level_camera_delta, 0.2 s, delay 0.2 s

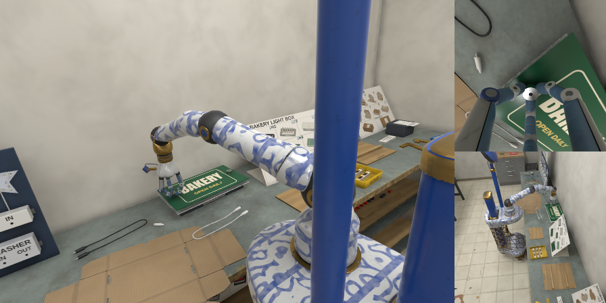R -283 519 917, 0 100 1, 57 0 82, 20, tips 0 -17 146, 16 10 146, -15 10 147. Base. Camera 594, -4 36 93, 99 10 0

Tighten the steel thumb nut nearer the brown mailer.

R498500500500602501485t500517492i483488490m520487488 B500500500
